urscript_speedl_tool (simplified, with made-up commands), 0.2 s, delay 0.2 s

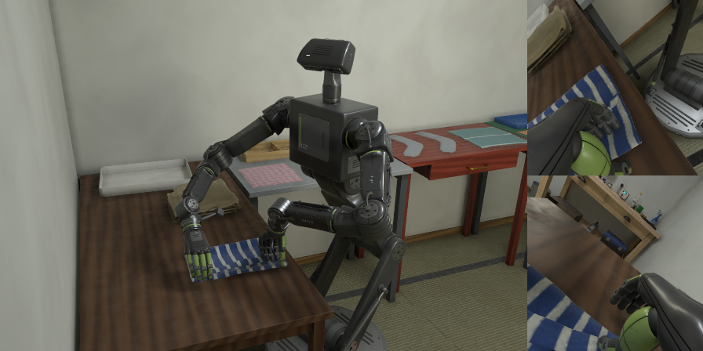R -197 869 1347, 8 97 -23, 32 -24 -92, 47, tips 14 16 124, 21 78 125, 4 78 125, -13 79 122, -27 81 109. L 39 870 1424, 7 98 -19, 33 -20 -92, 47, tips 15 -16 124, 21 -78 125, 4 -78 125, -13 -78 121, -28 -81 109. Base. Camera 899, 0 37 93, 100 1 0

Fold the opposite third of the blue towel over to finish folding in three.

right: speedl(in_tool([0.001, 0.006, 0.002, 0.00, 0.00, 0.00]), a=5)
right: rq_move(130)
right: set_thumb([0.000, 0.000, 0.000])
right: set_index([0.000, 0.000, 0.000])
right: set_middle([0.000, 0.000, 0.000])
right: set_ring([0.000, 0.000, 0.000])
right: set_little([0.000, 0.000, 0.000])
left: speedl(in_tool([-0.002, -0.001, -0.006, 0.02, 0.01, 0.00]), a=5)
left: rq_move(131)
left: set_thumb([0.000, 0.000, 0.000])
left: set_index([0.000, 0.000, 0.000])
left: set_middle([0.000, 0.000, 0.000])
left: set_ring([0.000, 0.000, 0.000])
left: set_little([0.000, 0.000, 0.000])
set_base([0.000, 0.000, 0.00])
